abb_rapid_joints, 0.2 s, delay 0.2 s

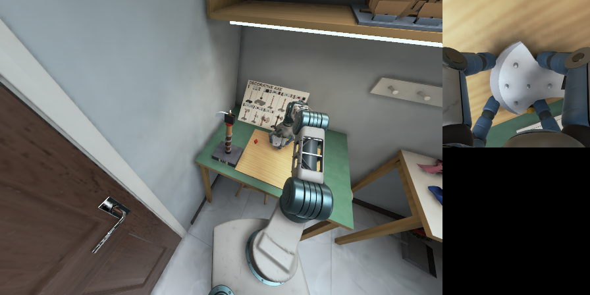R joints 37 -22 62 59 0 59 -4, 688 -232 31, 0 0 -100, 98 -19 0, 81, tips 0 -49 156, 51 0 157, 0 51 157, -49 0 157. Torso joints 585. Base. Camera 17 163 773, 64 0 -77, 0 -100 0
MoveAbsJ [36.9,-21.8,61.6,59.4,-0.2,58.8,-3.7], vmax, fine, tool0;
g_MoveTo 80.7;
Set_thumb [0.0,-48.6,156.4];
Set_index [50.9,0.0,157.3];
Set_middle [0.0,51.1,157.3];
Set_ring [-48.8,0.0,157.1];
Set_torso [585.1];
Set_base [0.0,0.0,0.0];

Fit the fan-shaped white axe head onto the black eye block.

MoveAbsJ [36.5,-24.9,52.8,66.1,-0.1,60.9,-0.3], vmax, fine, tool0;
g_MoveTo 66.0;
Set_thumb [0.0,-31.5,152.4];
Set_index [19.8,0.0,147.7];
Set_middle [0.0,20.0,147.7];
Set_ring [-19.5,0.0,147.8];
Set_base [0.2,0.0,0.0];
